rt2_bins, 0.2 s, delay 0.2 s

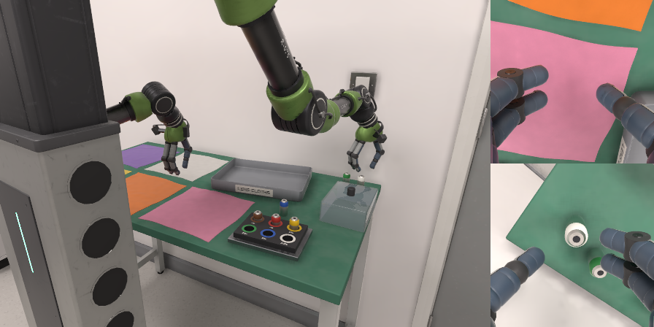R 720 -310 90, 0 0 -100, -77 64 0, 45, tips 0 -32 145, 12 30 147, -12 31 146. L 320 159 111, 0 0 -100, 98 17 0, 39, tips 0 29 145, 12 -27 146, -12 -28 146. Base. Camera -339 -539 469, 78 53 -35, 56 -83 0

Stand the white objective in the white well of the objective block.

0 128 128 117 128 128 128 163 128 128 128 128 128 128 128 128 128 128 128 128 128 128 128 175 128 128 128 128 128 128 128 128 128 128 128 128
